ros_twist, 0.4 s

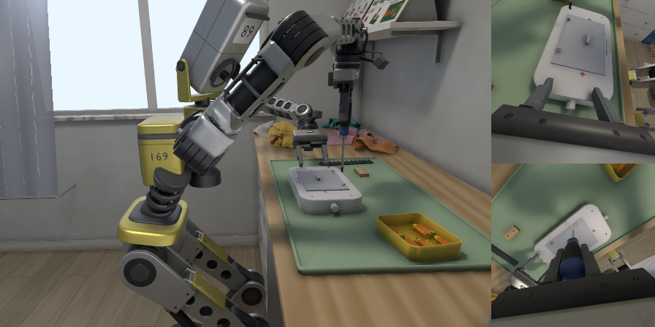R 413 -45 239, 0 0 -100, -42 -91 0, 29. L 372 142 63, 0 -77 -63, -100 0 0, 70. Base. Camera 136 -999 383, 1 96 -27, 100 -2 -2

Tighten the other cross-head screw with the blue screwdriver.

right_twist: {linear: {x: 0.000, y: 0.050, z: 0.002}, angular: {x: 0.00, y: 0.00, z: 1.99}}
right_gripper: {position: 0.000}
left_twist: {linear: {x: 0.000, y: 0.000, z: 0.000}, angular: {x: 0.00, y: 0.00, z: 0.00}}
left_gripper: {position: 0.070}
cmd_vel: {linear: {x: 0.000, y: 0.000}, angular: {z: 0.000}}
